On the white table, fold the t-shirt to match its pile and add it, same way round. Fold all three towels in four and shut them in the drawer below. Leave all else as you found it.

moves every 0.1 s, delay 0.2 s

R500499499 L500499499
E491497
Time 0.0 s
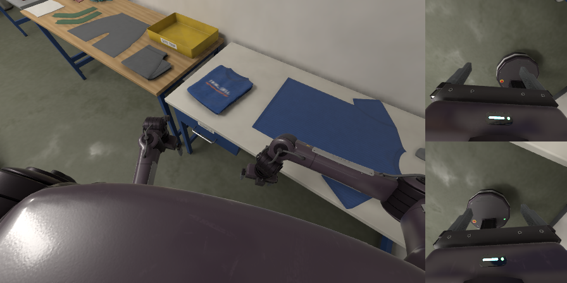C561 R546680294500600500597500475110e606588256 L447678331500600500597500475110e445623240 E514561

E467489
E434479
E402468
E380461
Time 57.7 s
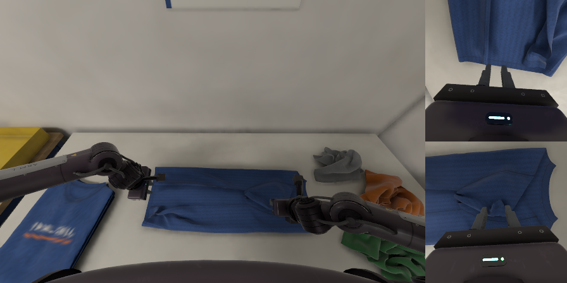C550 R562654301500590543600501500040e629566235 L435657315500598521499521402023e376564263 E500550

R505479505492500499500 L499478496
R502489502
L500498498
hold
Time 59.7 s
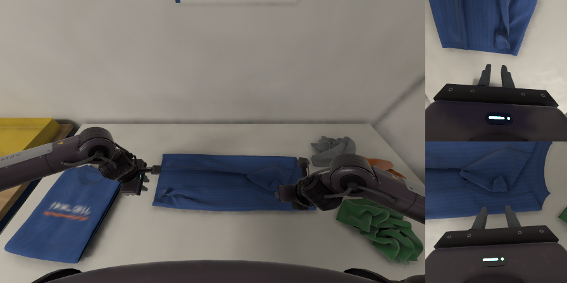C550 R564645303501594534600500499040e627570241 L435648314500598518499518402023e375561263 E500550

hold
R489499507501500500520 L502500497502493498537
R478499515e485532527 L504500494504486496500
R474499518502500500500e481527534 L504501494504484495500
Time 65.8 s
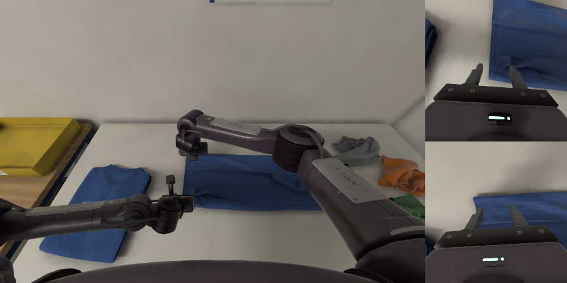C550 R483653354505590542600494499060e548574301 L472659308505582557600494499060e385588263 E500550

L504500498 B500504500
hold
hold
hold
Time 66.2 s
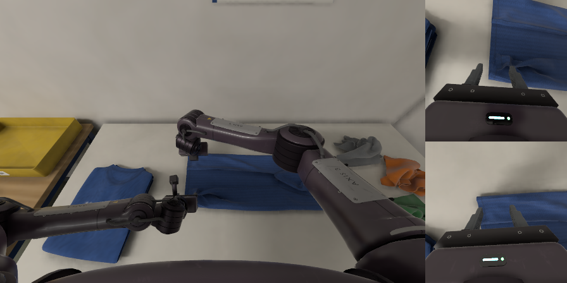C550 R483653354505590542600494499060e548574301 L474659308505582557600495499060e387589263 E500550

R494509501500500500503 L502503498500500500503
R486518503 L503507497
R482522504 L502509497
R484521504 L502508498
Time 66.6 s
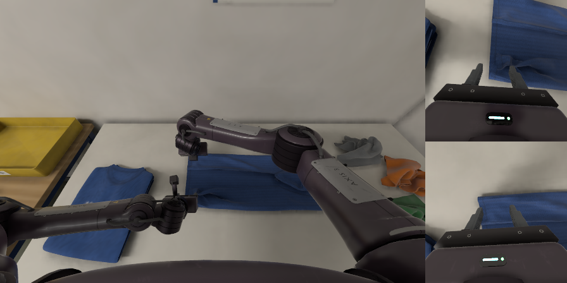C550 R480656355505590542600494499060e543576300 L474660307505582557600495499060e387589265 E500550

R491516501500500501503 L502508498
R499511499 L502508498
R502508499 L502508499
R502508499 L501509499
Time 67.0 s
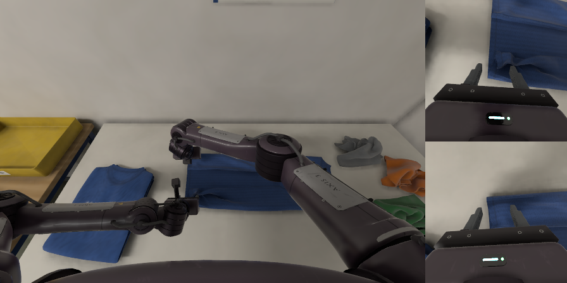C550 R475664356505591542600494499063e537579297 L475664307505582557600494499063e389588268 E500550

R500509498 L500509499
R500508499 L499508498
R501504499 L500505498
R502501499500500500491 L501502499500500501492
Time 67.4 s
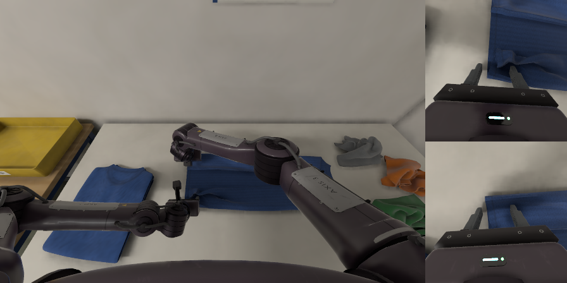C550 R475669356505591542600495499063e536581296 L475668307505582557600495499063e390587270 E500550

R503501499 L503501499
R505501499500500500484 L504501498500500500484
R507501499 L505501498
R506501499500500501487 L505501499499500501479
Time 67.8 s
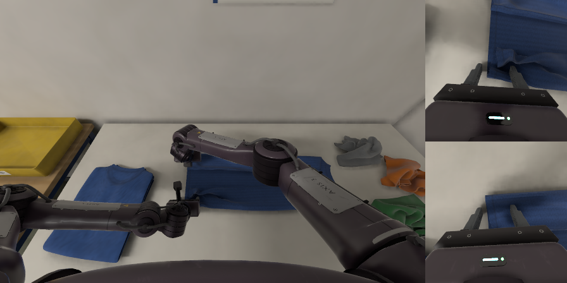C550 R475669357505590542600494499059e536581296 L476669307505582558600495499062e391588271 E500550

R506501499 L504502499499500501500
R505501498500500501490 L503502499500500500490
R506502499500500500490 L504502499500500500490
R505502499499500500492 L504502499500500501492
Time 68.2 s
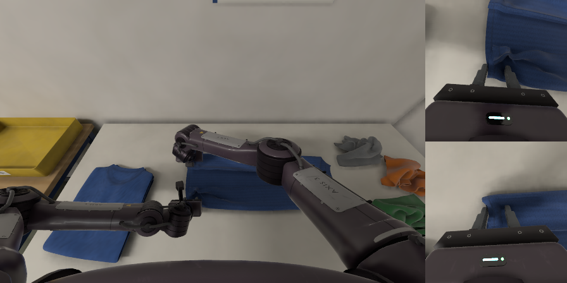C550 R477669357505590543600495499032e539581297 L478669307505582557600494499032e392589271 E500550

R506502499 L505502499
R506502499500500501490 L504502499500500501492
R507502499500500501490 L505502499
R506502499500500500493 L505502499499500501493
